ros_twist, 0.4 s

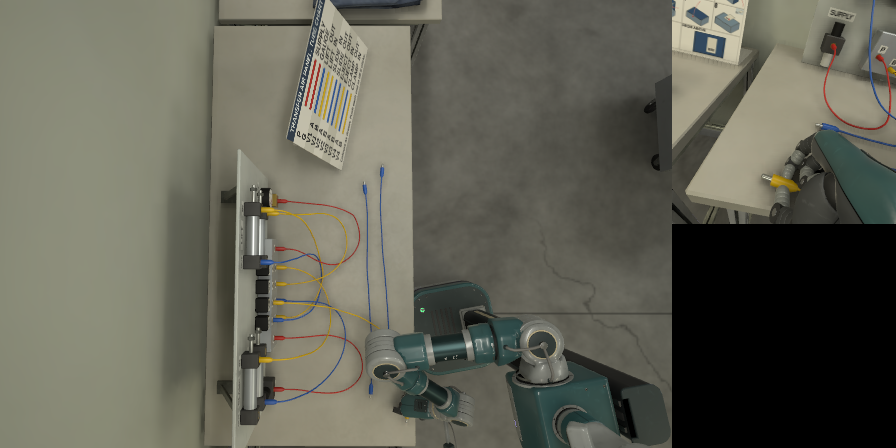R 344 87 -4, 15 38 -91, 93 -37 0, 1, tips 18 35 106, 19 57 107, 7 45 63, -10 43 57, -21 38 54. Camera 467 -437 1320, -1 -7 -100, -98 18 0

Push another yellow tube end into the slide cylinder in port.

twist: {linear: {x: 0.002, y: -0.001, z: 0.030}, angular: {x: 0.00, y: 0.00, z: 0.00}}
gripper: {position: 0.000}
thumb: {thumb_x: 0.000, thumb_y: 0.000, thumb_z: 0.000}
index: {index_x: 0.000, index_y: 0.000, index_z: 0.000}
middle: {middle_x: 0.000, middle_y: 0.000, middle_z: 0.000}
ring: {ring_x: 0.000, ring_y: 0.000, ring_z: 0.000}
little: {little_x: 0.000, little_y: 0.000, little_z: 0.000}
